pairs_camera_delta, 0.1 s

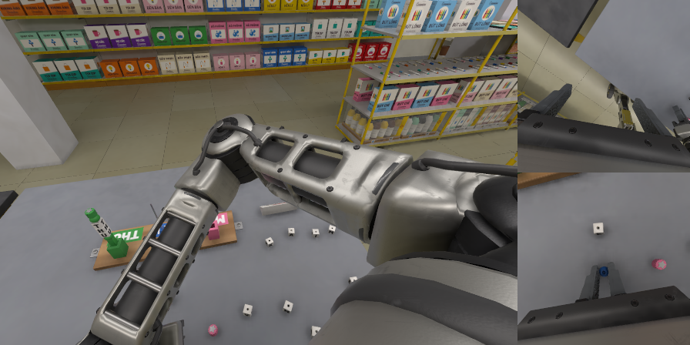R -174 301 394, -9 50 86, 96 -17 20, 16. L -506 261 155, 0 76 65, 77 -41 48, 110. Base. Camera 501, 0 -76 -65

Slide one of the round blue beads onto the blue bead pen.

R: position x=-1 y=-14 z=-4 grip=-16 | L: position x=+0 y=+0 z=+0
